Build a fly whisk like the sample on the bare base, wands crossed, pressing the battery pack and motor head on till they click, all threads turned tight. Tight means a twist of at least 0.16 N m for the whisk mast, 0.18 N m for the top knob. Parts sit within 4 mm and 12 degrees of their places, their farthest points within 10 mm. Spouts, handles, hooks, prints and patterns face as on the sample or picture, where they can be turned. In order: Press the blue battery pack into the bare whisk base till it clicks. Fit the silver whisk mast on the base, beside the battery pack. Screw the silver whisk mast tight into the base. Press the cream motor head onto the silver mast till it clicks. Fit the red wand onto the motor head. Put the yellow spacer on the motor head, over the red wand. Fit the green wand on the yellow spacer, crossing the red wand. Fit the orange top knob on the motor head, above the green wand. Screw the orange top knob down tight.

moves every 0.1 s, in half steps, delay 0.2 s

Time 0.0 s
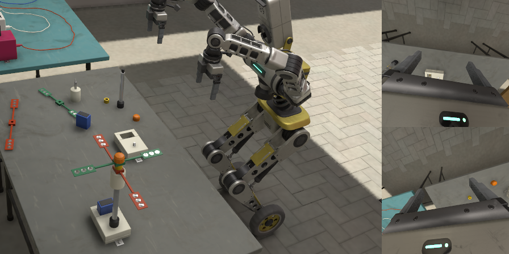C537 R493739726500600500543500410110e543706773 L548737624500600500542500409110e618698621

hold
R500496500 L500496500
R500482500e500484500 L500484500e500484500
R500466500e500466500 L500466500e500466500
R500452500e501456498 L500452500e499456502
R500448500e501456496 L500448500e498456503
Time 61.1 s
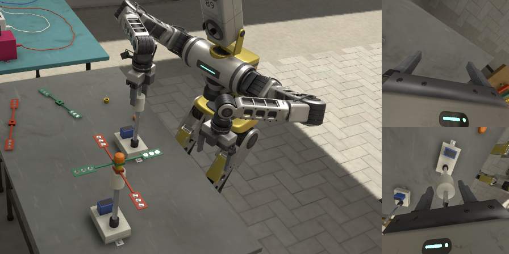C537 R487737593501600500547500588061e467688662 L555755545500600500573500432110e626703557

R500466500
R500448500
R500436500
R499432502
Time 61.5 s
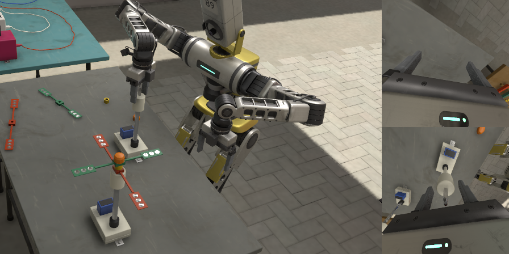C537 R487733593501600500547500588061e468687662 L555755545500600500573500432110e626703557

R493436503500498503500
R480454503499496504500
R467478506500494507500
R449506510497492510500
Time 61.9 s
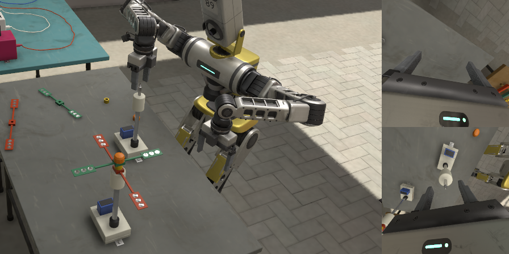C537 R486718594499600500546500589061e473682662 L555755545500600500573500432110e626703557

R435528512498490513492
R426544514498488513500
R424550514498488513500
R421552515498488516500
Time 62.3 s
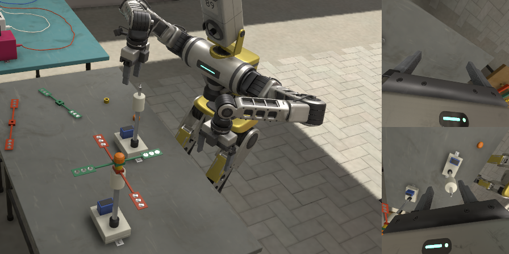C537 R477719595493600499541504591053e470683665 L555755545500600500573500432110e626703557

R421552515498486516500
R424552514498486516500
R422552516500488514500
R422550516501488516500
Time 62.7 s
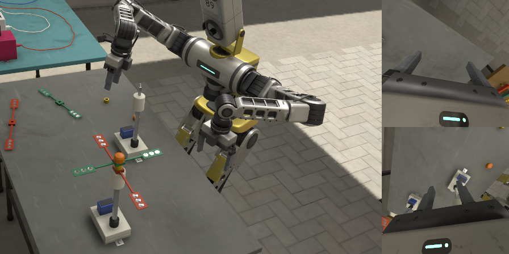C537 R460730598482598496531509594053e463688671 L555755545500600500573500432110e626703557

R421550515500488517500
R422550513500486517500
R424552514501486516500e482520522
R424550514501488516500
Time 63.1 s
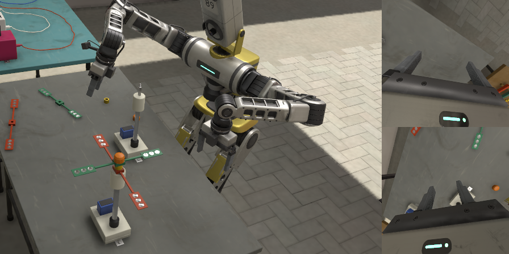C537 R441742602470595493520513597053e456695678 L555755545500600500573500432110e626703557

R422550516501488516500
R422550516501488516500
R422550516501488516500
R422548513503488517500
